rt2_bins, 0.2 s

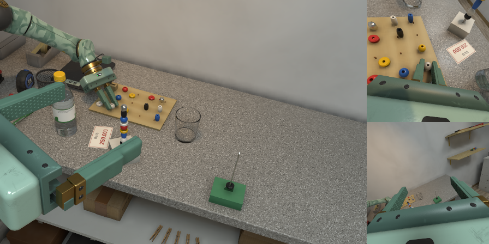R 373 -216 1447, 80 60 -7, 60 -80 -3, 110. L 448 478 923, 41 -64 -65, -84 -54 1, 18. Base. Camera 375 -514 1699, 25 73 -64, 97 -23 11

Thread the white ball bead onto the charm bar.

0 128 128 128 128 128 128 0 128 127 128 128 128 128 226 128 128 128
